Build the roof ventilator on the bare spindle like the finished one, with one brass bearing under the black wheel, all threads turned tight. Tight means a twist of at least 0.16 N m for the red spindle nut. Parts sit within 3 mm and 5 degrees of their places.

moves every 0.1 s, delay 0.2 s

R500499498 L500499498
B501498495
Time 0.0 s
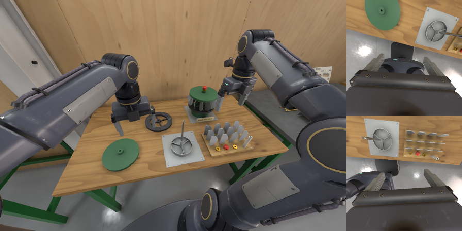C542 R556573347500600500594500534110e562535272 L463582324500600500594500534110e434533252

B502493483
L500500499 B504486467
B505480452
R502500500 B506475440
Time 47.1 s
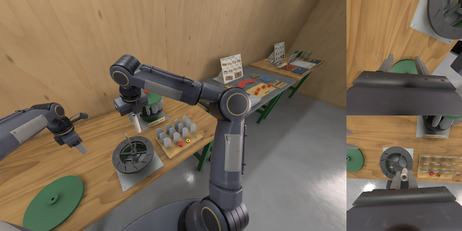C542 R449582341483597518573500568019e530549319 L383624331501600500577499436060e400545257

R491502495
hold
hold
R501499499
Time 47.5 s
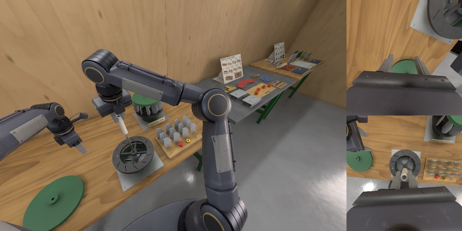C542 R441580337482597519572500570019e525550319 L383624331501600500577499436060e400545257

hold
R501501499
R502504499499500501500
R502505499
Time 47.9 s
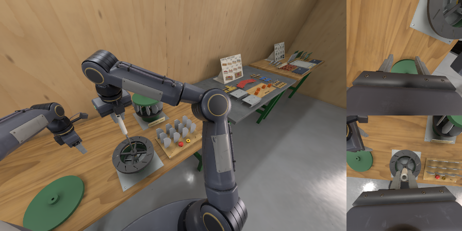C542 R440581337482597519572500570019e525550319 L383624331501600500577499436060e400545257

R502505499
R502505499
R502506499
R501506499
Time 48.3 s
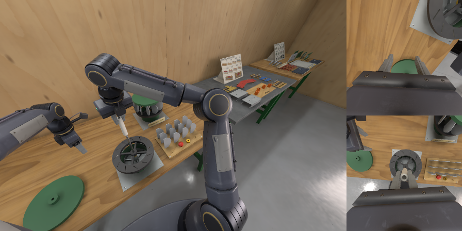C542 R441583337481597518572501570019e526550320 L383624331501600500577499436060e400545257

R501505499
R501505500
R501505499e500504505
R501504499
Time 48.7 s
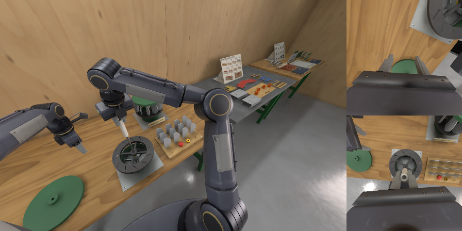C542 R441586337481597518572501570019e527550320 L383624331501600500577499436060e400545257

hold
hold
R501499499
hold
hold
R502499499
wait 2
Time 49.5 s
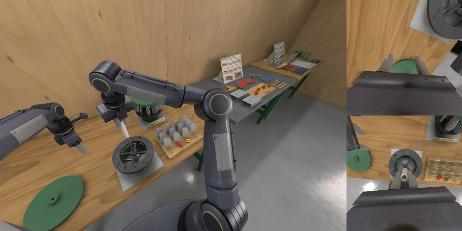C542 R441587337481597518572501570019e527551321 L383624331501600500577499436060e400545257

R501502499
R501513499
R501526499
R502536499
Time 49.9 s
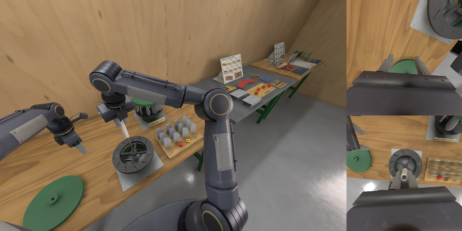C542 R441588337481596518572501570019e528551321 L383624331501600500577499436060e400545257

R502540499
R501542499e503510511
R501542499e501512512
R501538499e500511511
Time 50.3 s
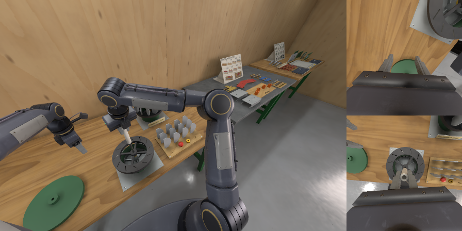C542 R441603337481596518572501570019e530554325 L383624331501600500577499436060e400545257

R501529499
R501522499
R501515499
R501507499
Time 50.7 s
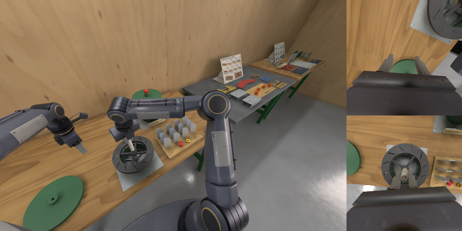C542 R441618337481597518572501570019e530557328 L383624331501600500577499436060e400545257

hold
hold
R501500499500500500521
hold
hold
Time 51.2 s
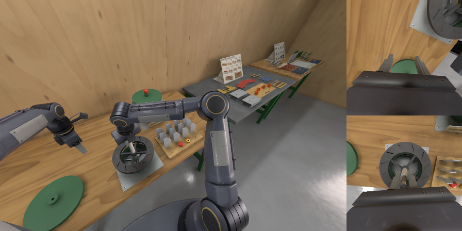C542 R441620337481597518572501570019e530558328 L383624331501600500577499436060e400545257

hold
hold
hold
hold
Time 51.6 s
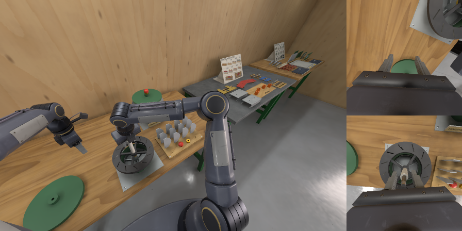C542 R441621337481597518572501570040e530558328 L383624331501600500577499436060e400545257

hold
R509495491
R519490484500502500500
R533490486499513499500
R542495495497526497480e524486485
R543503509495538497500e519490489
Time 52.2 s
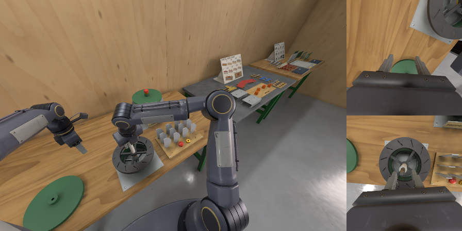C542 R448618333483597519577501564040e536553324 L383624331501600500577499436060e400545257

R540510521493546497500e513495493
R538513528492550498500e510498496
R537513527492549499500e511500498
R537513527493549501500e513500499
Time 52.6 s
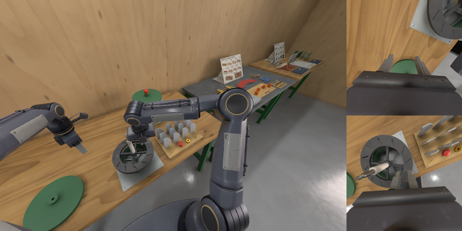C542 R465621340498599516600501508020e543550320 L383624331501600500577499436060e400545257

R535512526493549502500e513501499
R534512526494549503500e514501498
R532513525494546504500e514502499
R523515518496532503500
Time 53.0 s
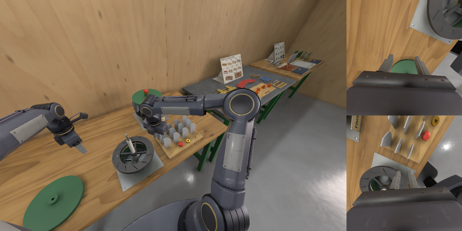C542 R479627351503600504580500441020e548550319 L383624331501600500577499436060e400545257

R514517510498519502500
R506512503500508501500
hold
hold
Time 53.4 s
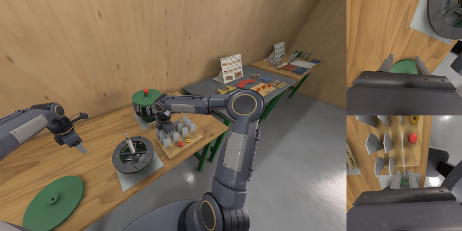C542 R486633356500600500557500418020e551551319 L383624331501600500577499436060e400545257

R500499499
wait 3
R499500499
hold
hold
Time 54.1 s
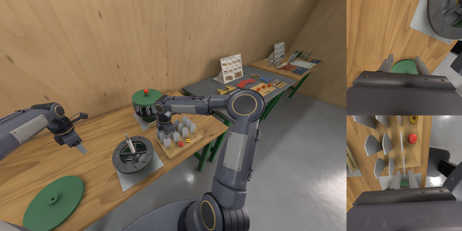C542 R486633356500600500557500418020e551551320 L383624331501600500577499436060e400545257

hold
R501511499
R502522499
R502529499
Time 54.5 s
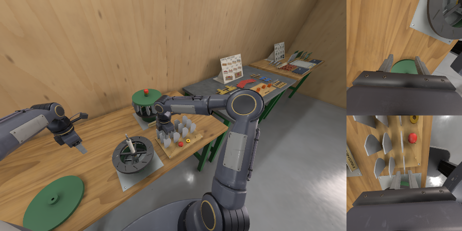C542 R486635356500600500557500418020e551552320 L383624331501600500577499436060e400545257

R501526499
R501517499
hold
hold
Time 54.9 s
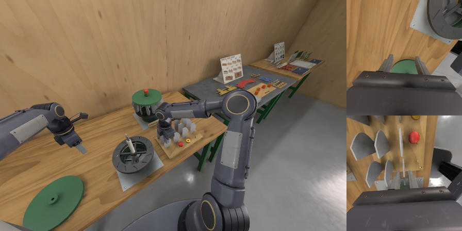C542 R486645356500600500557500418020e550554323 L383624331501600500577499436060e400545257

R501499499500500500480
hold
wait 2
R500499499
hold
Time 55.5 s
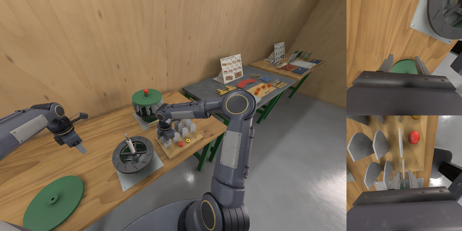C542 R486645356500600500557500418009e550554323 L383624331501600500577499436060e400545257

hold
hold
R501488499e502499499
R500475499e503496494
R497460498500498500500e502492490
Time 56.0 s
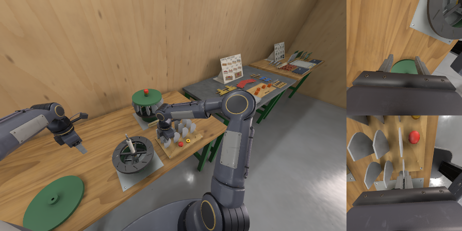C542 R486645356500600500557500418002e550554323 L383624331501600500577499436060e400545257

R492453496500495500500
R479452493500488500500
R467461489500481499500
R459474483500478499500
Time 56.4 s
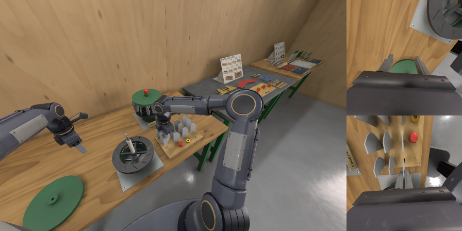C542 R484628356500600500561500420002e550550319 L383624331501600500577499436060e400545257

R458485478500480500500e473506511
R468495476500487500500e479505508
R481501479
R492502486
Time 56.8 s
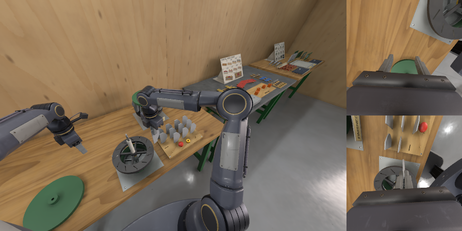C542 R467619348501600500581500441002e540552322 L383624331501600500577499436060e400545257

hold
hold
R501500500
hold
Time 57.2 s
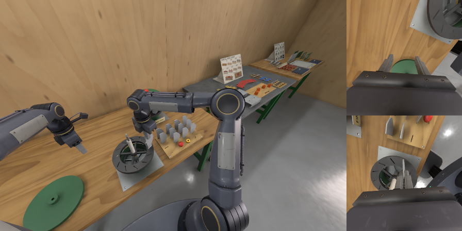C542 R463619344501600500582499442002e538552322 L383624331501600500577499436060e400545257

hold
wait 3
R502504500500500501500
R503509500
R502508500
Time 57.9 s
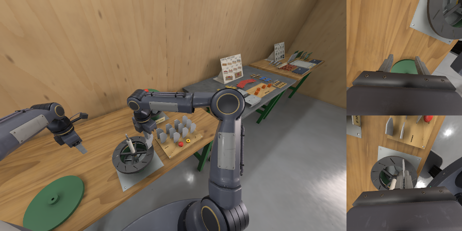C542 R464620344500600500582500442002e538552322 L383624331501600500577499436060e400545257

R499503500
R497501500
R497501500
R500503499
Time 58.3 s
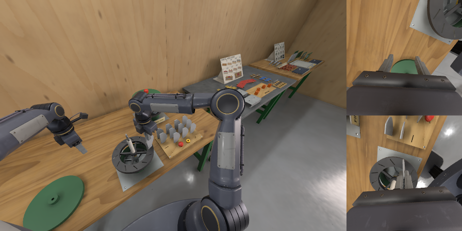C542 R463622344500600500582500442002e538552323 L383624331501600500577499436060e400545257

R502504499
R503505499
R503506499
hold
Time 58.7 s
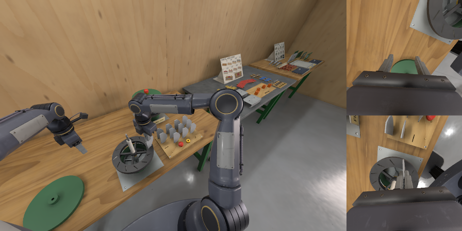C542 R463624344500600500582500442002e538552323 L383624331501600500577499436060e400545257

R502502499
R501500499
hold
R501499499500501500500
R502500496500504500500
R503500493500508500500
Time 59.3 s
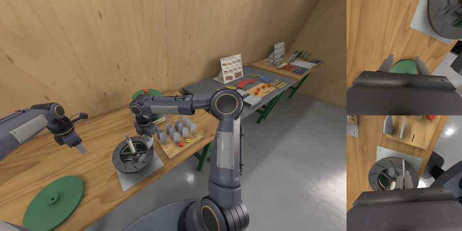C542 R463625344500600500582500442002e538553323 L383624331501600500577499436060e400545257

R504499489500512500500
R504499487500515500500
R503499488500514500500
R502500491500511500518e501498498
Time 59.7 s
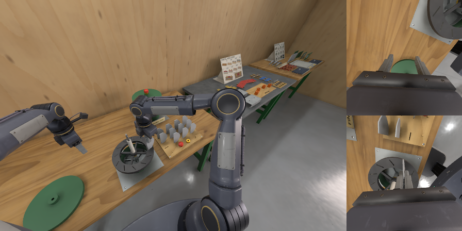C542 R464625341499600500573500432002e539550321 L383624331501600500577499436060e400545257

R502500495
hold
hold
hold
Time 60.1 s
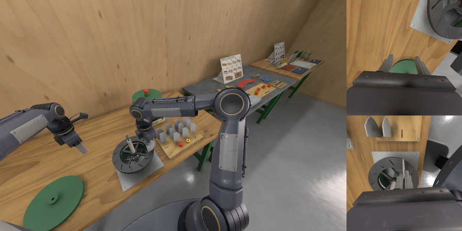C542 R465625338499600500564501423002e540549320 L383624331501600500577499436060e400545257

hold
R500499499
hold
hold
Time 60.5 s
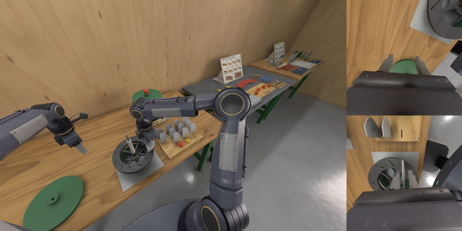C542 R465626338499600500564500423020e540550320 L383624331501600500577499436060e400545257

hold
R511497507
R521495518500501500500
R529492533500502500500
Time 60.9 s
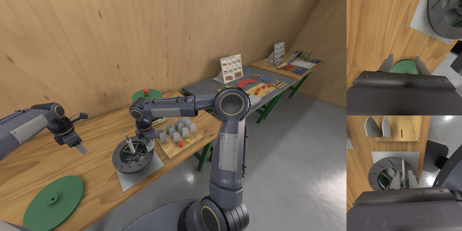C542 R466625339499600500564500423020e541549320 L383624331501600500577499436060e400545257

R529493544500504499500
R524502550500505499500e506512513
R516516547500506499500e500518520
R510535533501505500500e498520521
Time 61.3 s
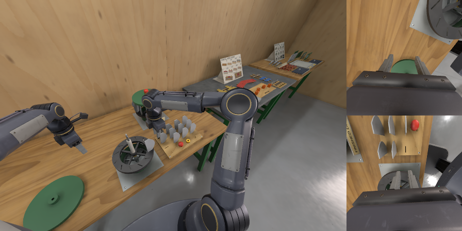C542 R477624356500600500560500420020e546551321 L383624331501600500577499436060e400545257

R505549517
R502547505
R501534500500500500480
R501517499
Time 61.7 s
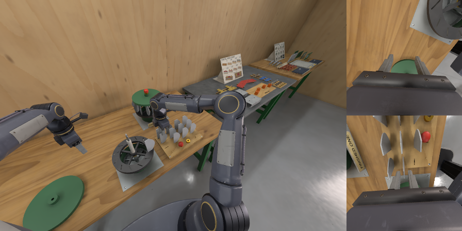C542 R480641366500600500557500418020e545558328 L383624331501600500577499436060e400545256

R500506498
hold
R500499499
hold
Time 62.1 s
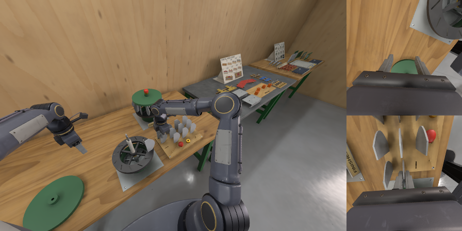C542 R480645366500600500557500418003e544560330 L383624331501600500577499436060e400545257

hold
hold
R501487499
R499475498500499500500
R492461494500491500500e499492493
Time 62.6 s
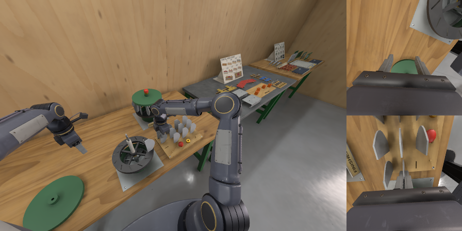C542 R480644366500600500557500418002e544559329 L383624331501600500577499436060e400545256

R484456490500481500500e494494495
R476453487500472500500e489496497
R471455483500467500500e483498499
R470466477500469499500e481499500
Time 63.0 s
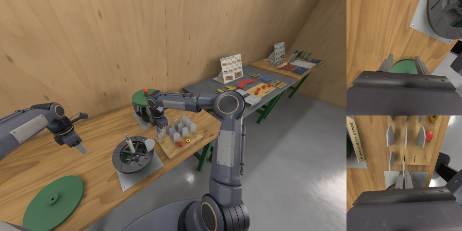C542 R473626363500600500575500433002e542556326 L383624331501600500577499436060e400545257

R472479472500474500500e482499500
R480495472500484500500e489499500
R489507477
R496508487
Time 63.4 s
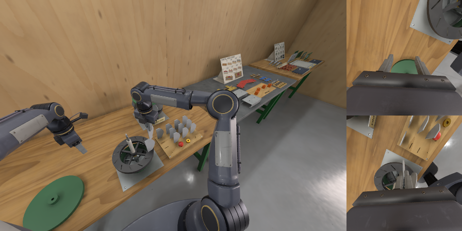C542 R462617353500600500594500465002e536555326 L383624331501600500577499436060e400545257

R499503495
R501500499
hold
R501500499
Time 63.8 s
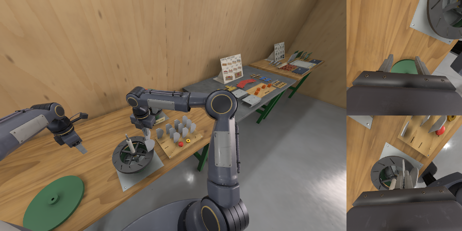C542 R461619349500600500594500465002e536555326 L383624331501600500577499436060e400545257

R501504500
R501508501500499501500
R500508501
R498504500
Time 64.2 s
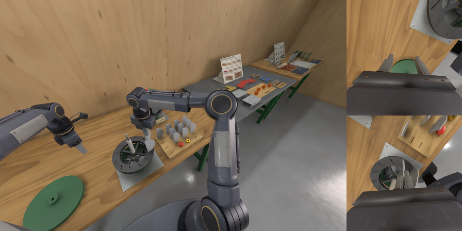C542 R461621350500600500594500465002e536556326 L383624331501600500577499436060e400545257

R497501499
R498501499
R500502499
R502503499
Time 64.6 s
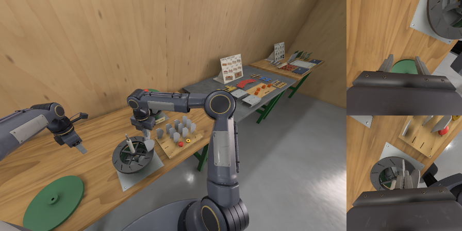C542 R460623350500600500594500466002e535556327 L383624331501600500577499436060e400545257

R503505499
R502506499
R502504499
hold
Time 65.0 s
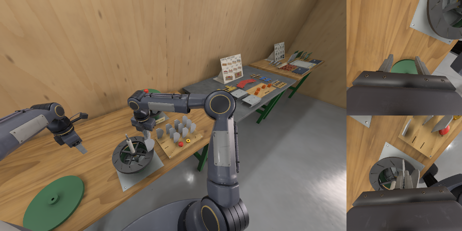C542 R460625350499600500594501466002e535556327 L383624331501600500577499436060e400545257

hold
hold
R503500496500505499500
R505500493500510499500
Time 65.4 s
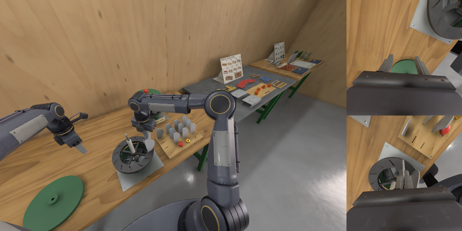C542 R461625350499600500594501466002e536556327 L383624331501600500577499436060e400545257

R507499487500517500500
R509499483500522500500e508491490
R508499480500525500500e507490489
R507500481500524500500e505490489
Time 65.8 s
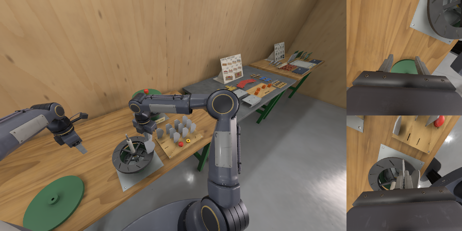C542 R463625345500600500584500446002e537553324 L383624331501600500577499436060e400545257

R504500484500519500500e503492491
R503499488500514500518
R502499493500507500500
hold
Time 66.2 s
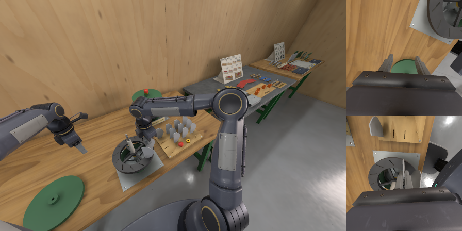C542 R465625339500600500565500424002e539550320 L383624331501600500577499436060e400545257

R501500499
R501500500500500500500
hold
hold
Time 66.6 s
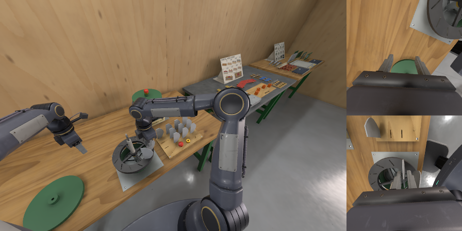C542 R465625338500600500564500423020e539549320 L383624331501600500577499436060e400545257

hold
R511498507
R521497517
R530494532500501500500
